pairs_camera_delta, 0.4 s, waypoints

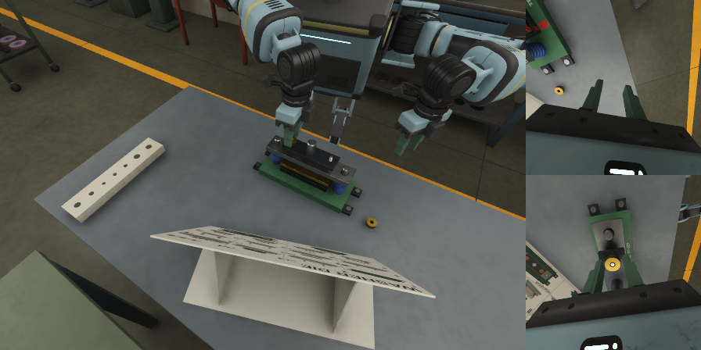R 78 -102 709, 1 61 79, 49 -69 53, 33. L 383 -73 705, 2 61 79, 92 -33 23, 37. Base. Camera 650, -2 -61 -79

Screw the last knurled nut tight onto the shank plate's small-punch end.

R: position x=-39 y=-43 z=+14 rotation rx=+0.2 ry=-3.7 rz=-4.7 | L: position x=-35 y=+52 z=-30 rotation rx=-0.4 ry=-19.8 rz=-25.6 grip=+3 | base forward=+0 left=+0 turn_left=+0.0
